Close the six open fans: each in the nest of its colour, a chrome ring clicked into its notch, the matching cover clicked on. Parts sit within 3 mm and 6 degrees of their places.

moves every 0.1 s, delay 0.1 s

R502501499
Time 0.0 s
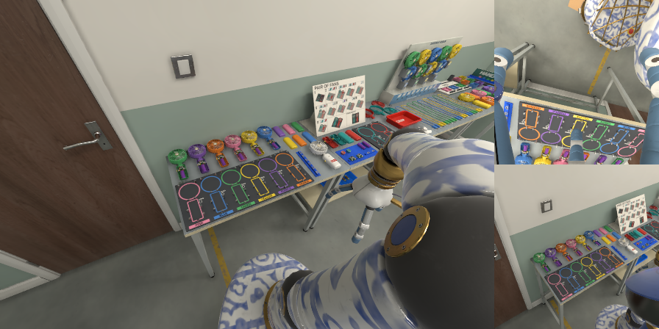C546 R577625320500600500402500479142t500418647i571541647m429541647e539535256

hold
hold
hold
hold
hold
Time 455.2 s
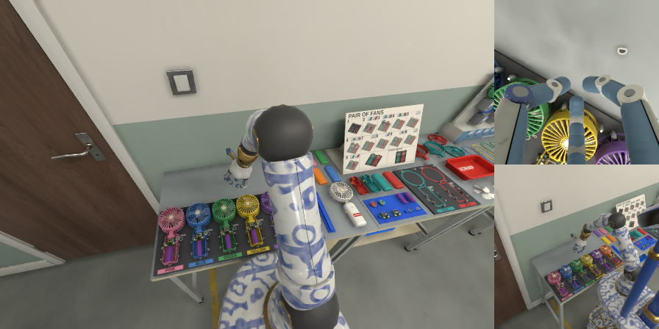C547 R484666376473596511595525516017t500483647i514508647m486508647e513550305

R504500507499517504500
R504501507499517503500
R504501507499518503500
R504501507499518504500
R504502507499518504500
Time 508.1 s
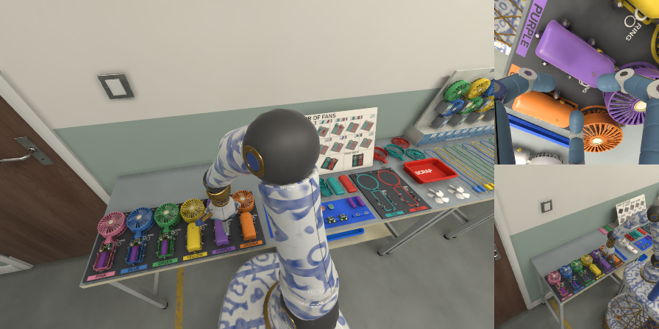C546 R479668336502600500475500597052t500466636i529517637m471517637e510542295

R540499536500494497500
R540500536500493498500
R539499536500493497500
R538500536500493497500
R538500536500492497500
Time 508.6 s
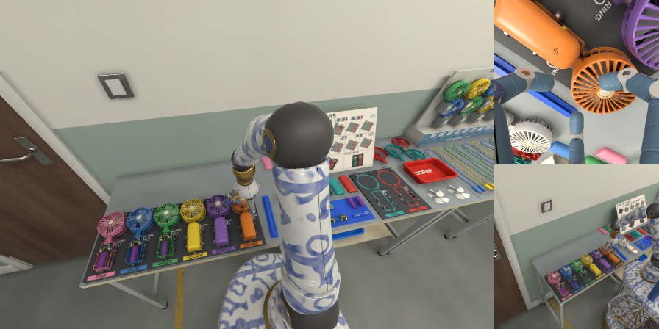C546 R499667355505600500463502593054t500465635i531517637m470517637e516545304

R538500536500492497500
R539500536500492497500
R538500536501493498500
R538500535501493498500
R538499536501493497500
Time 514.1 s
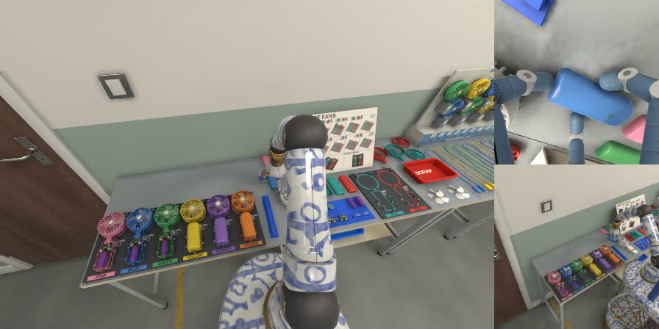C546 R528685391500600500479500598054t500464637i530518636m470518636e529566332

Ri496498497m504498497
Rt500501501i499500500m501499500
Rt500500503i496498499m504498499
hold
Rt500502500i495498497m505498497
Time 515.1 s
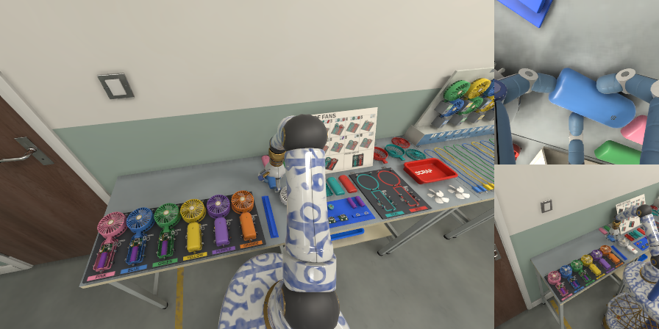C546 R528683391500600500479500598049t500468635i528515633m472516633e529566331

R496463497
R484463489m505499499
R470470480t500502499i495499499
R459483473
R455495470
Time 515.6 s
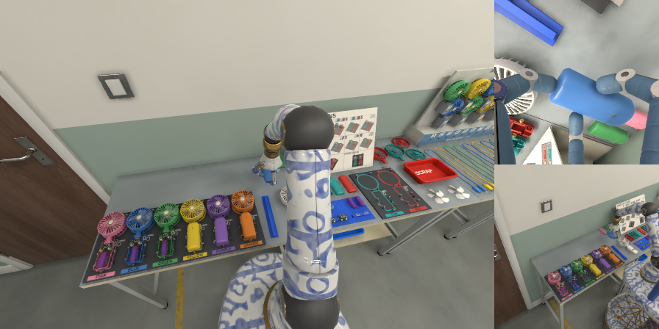C546 R519666385500600501479500598048t500468635i528515633m472516633e526555321

R454500470m505499498
R453500470
R453500469500501501500
R454500469i495499498
R453500470
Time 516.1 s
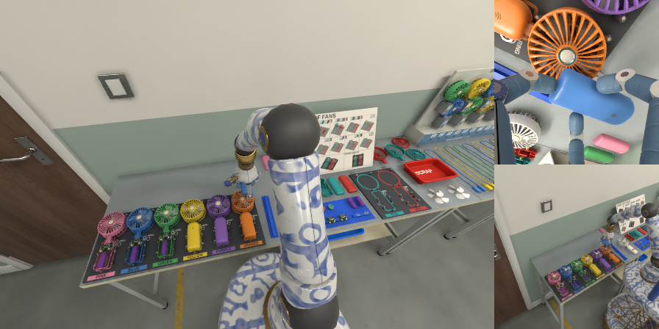C546 R494666368501600501480499598048t500469634i528515633m472516633e515549311

R453500469
R453500469499499501500
R453500469
R454500470
R454500469
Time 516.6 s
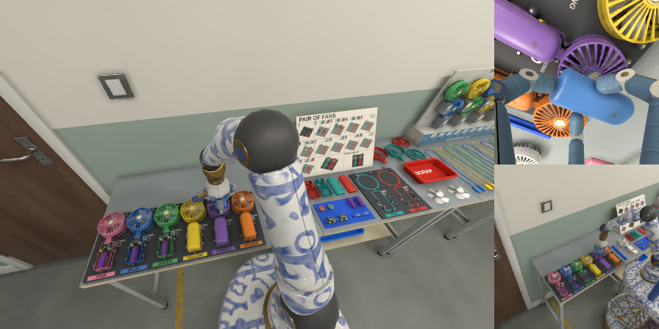C546 R468666351500600500479500598048t500469634i528515633m472516633e505547304

R453500469
R453500470
R454500470500500501500
R453499469
R453499469
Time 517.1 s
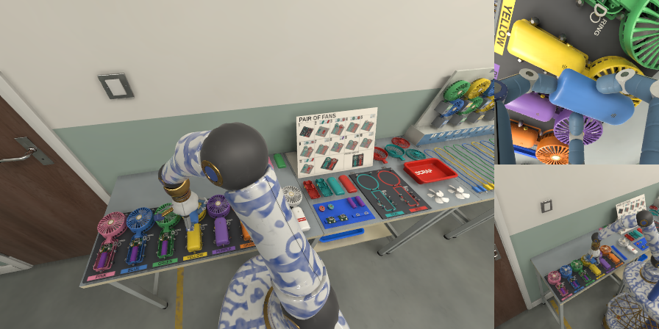C546 R445666335500600500479500598048t500469634i528515633m472516633e494549298

R454500469
R453500468
R453500469
R456501471
R461503475
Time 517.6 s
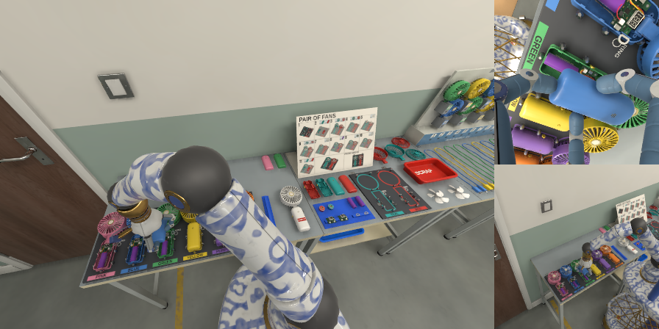C546 R418666316501600500479500598048t500469634i528515633m472516633e480555292

R474508483
R487511491
R496507497
hold
hold
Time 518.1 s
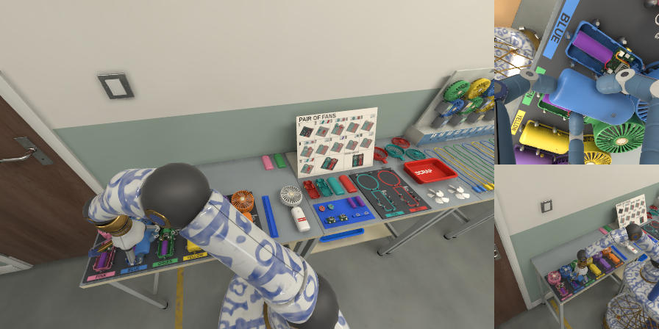C546 R408670310500600500479500598048t500469634i528515633m472516633e472561290

hold
R494502498
R487505496
R479509494
R475512492501501500500
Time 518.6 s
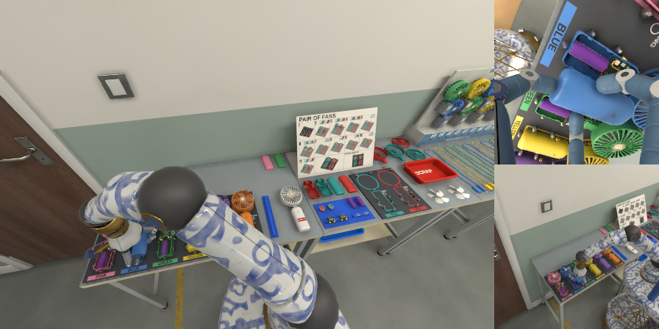C546 R404671309500600500479500598048t500469634i528515633m472516633e470563290

R482513494
R493512497
R498510499i494500498
R499508500i496500499m504499499
R500504500t500501500i499500500m501500500
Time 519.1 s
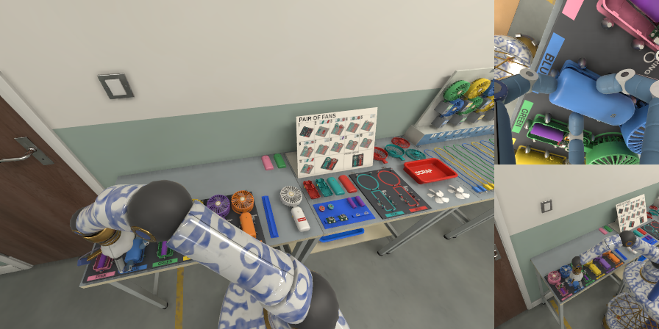C546 R398677306501600500480500598048t500469634i528516633m472516633e464570289

R501501500t500499501i501500501m500500501
Ri502500502m499501502
Rt500497503i502501503m498501503
Ri503501504m497502504
Rt500497502i502501503
Ri501501502
hold
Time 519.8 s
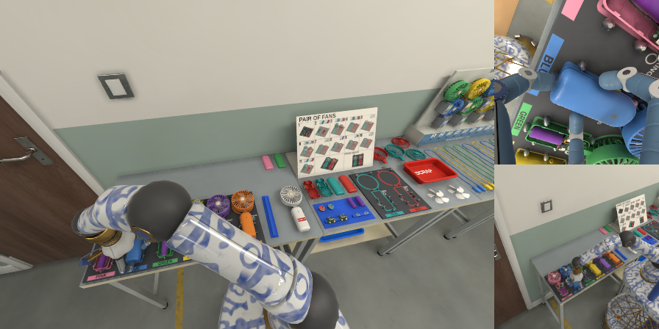C546 R398679307500600500480500598055t500465638i532517638m469518638e464571289

Ri500501500
Rt500499500
hold
Rt500499500
R500499500t500499500
R500493500
R500488501t500501498i498499497m502499497
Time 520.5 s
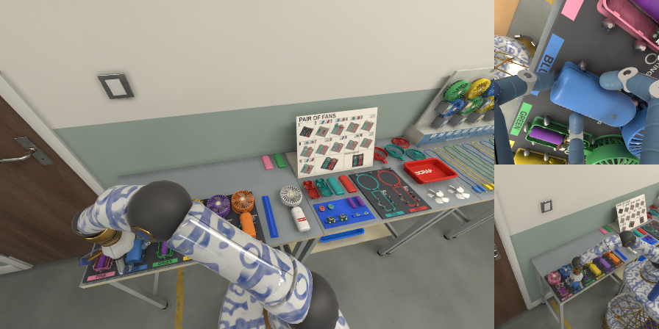C546 R398678306500600500480500598057t500464638i532518638m468518638e464571289

R499489505t500508495i493496495m507496495
R498493509t500512495i490494495m510495495
R498497511i490494497m510495497
R498499511i494497499m506497499
R498501509i496498500m504498500
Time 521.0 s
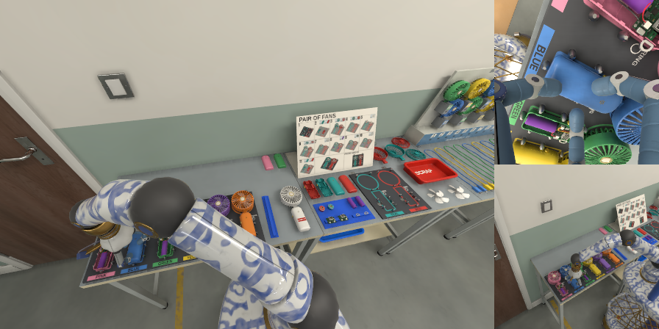C546 R397674310500600500480500598034t500475633i522513633m478513633e465570290

R499503506t500502500i498499500m502499500
R500504502t500498500i497498499m502498499
R500504500t500502500i499499500m501499500
R500505500
R500506500
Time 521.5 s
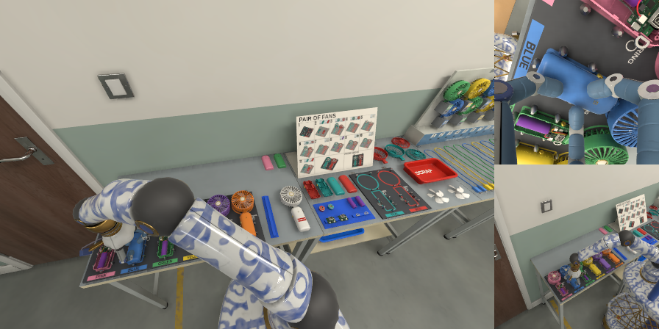C546 R396676312500600500480500598029t500476633i519511633m481511633e464572292

R501507500
R500510500t500500501
R500511500i501501501
R500512500
R500513500t500498502i499500500m501500500
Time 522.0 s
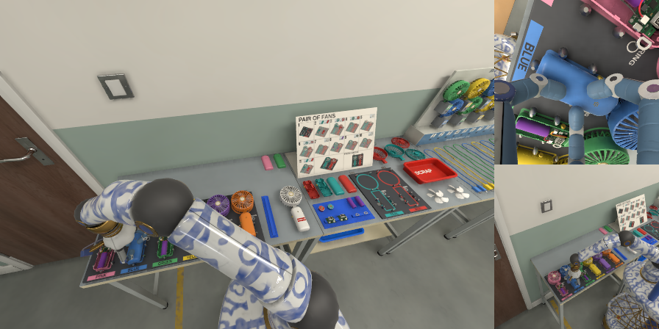C546 R396677313500600500480499598027t500479630i519511631m481511631e463573292

Rt500500501i497498499m503498499
hold
hold
R501504500i497499501m503499501
R502495501t500496504i501501503m499501503
R508482507t500490506i508505506m492505506
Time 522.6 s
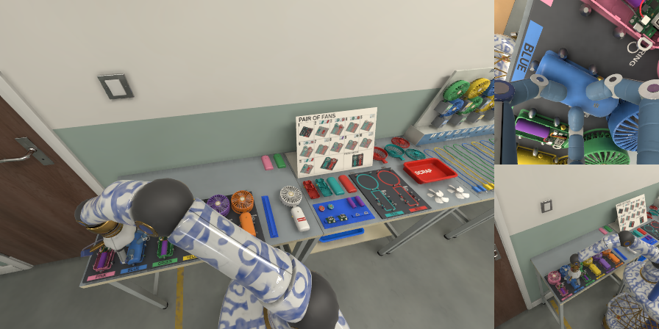C546 R396677313500600500480500598025t500480629i518510630m482510630e463573292

R517471514t500485507i514508507m486508507
R529477523
R537489531i508505503m492505503
R541496535
R542498536
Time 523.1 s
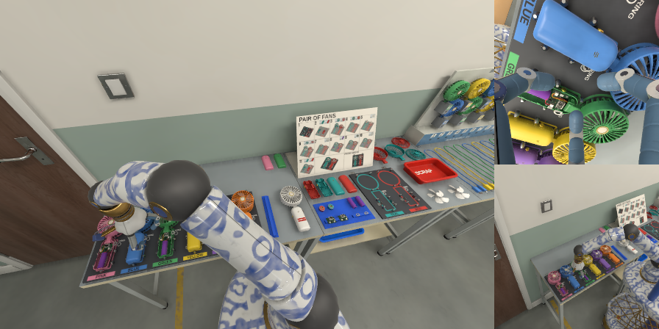C546 R408668322500600500480499598054t500465637i530517638m470517638e473563295

R542500536
R543500536499500499500
R542500535t500499500
R542500535
R541500534
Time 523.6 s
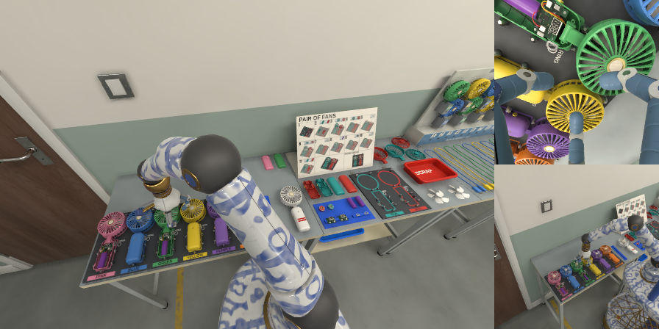C546 R430668342500600500480500598056t500464638i531518638m469518638e485557303

R542500535
R542500535e521499516
R542500536e522500517
R541500535
R542500535
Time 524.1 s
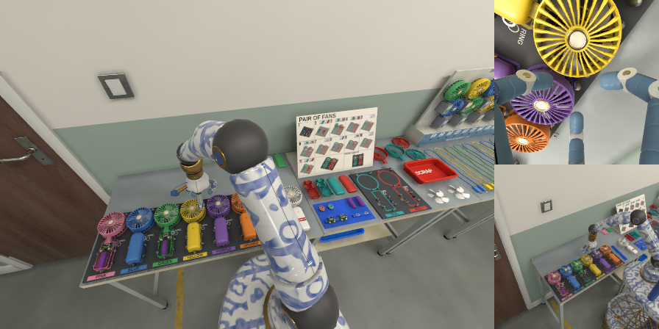C546 R453668361499600500480500598057t500463638i531518638m469518638e496556312

R543499535
R542500534
R541500534
R541500534500500499500
R542500535
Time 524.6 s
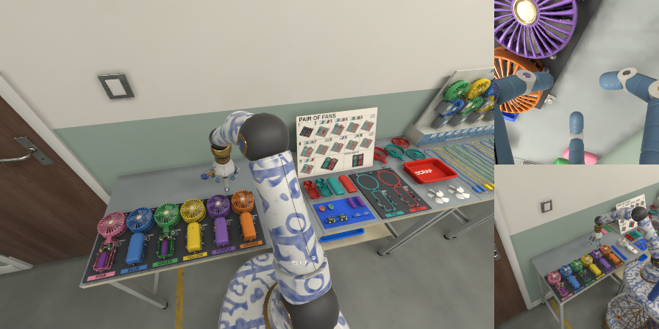C546 R475668380499600499480500598057t500463638i531518638m469518638e507559321

R542500535
R541500534
R541499535
R541500535
R542500535
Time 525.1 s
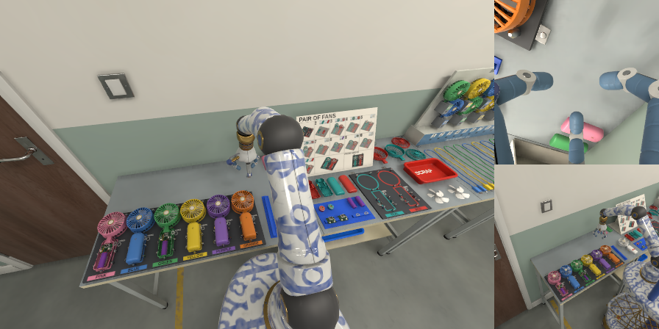C546 R498667400499600499480501598057t500463638i531518638m469518638e517566330

R542500535501499499500
R540502534
R536508531
R530515526
R518517516
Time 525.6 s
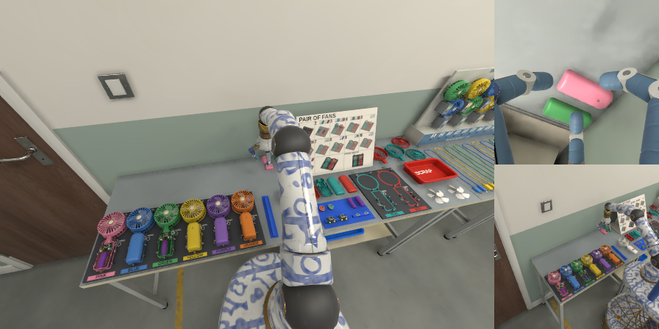C546 R520669418500600500479500598057t500463638i531518638m469518638e526581341

R507516506
R501509500
hold
R499500500
hold
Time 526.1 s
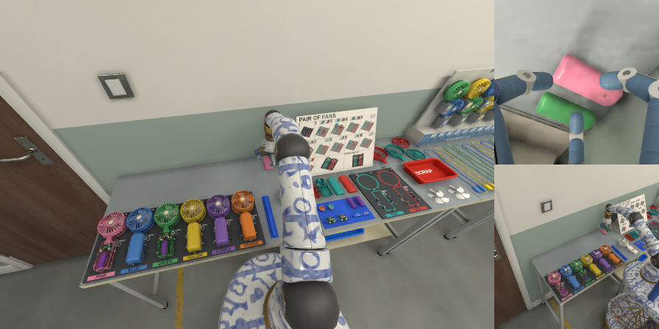C546 R525675423500600500479500598057t500463638i531518638m469518638e528589344

hold
hold
R501505500
R501511499
R501517499
